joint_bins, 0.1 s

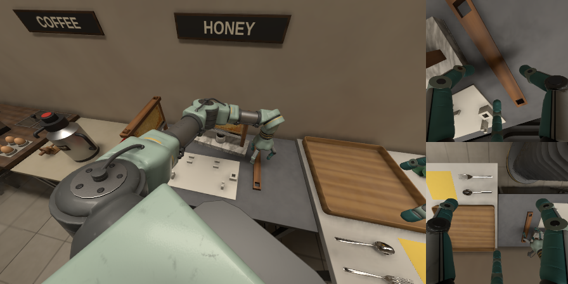R joints 114 43 -91 107 -111 123 113, 451 -206 398, 0 0 -100, 0 100 0, 142, tips 0 -82 147, 71 41 147, -71 41 147. L joints 75 26 -91 70 -129 94 -43, 584 176 76, -1 0 -100, 49 -87 0, 90, tips 0 53 147, 46 -27 147, -46 -26 147. Torso joints 422. Base. Head 41 47. Camera 88 52 676, 51 45 -73, 66 -75 0

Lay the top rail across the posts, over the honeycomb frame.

128 128 128 128 128 128 128 255 128 128 128 128 128 128 128 128 128 128 128 128 128 128 128 128 160 128 128 128 128 128 128 128 128 128 128 128 128 128 128 128
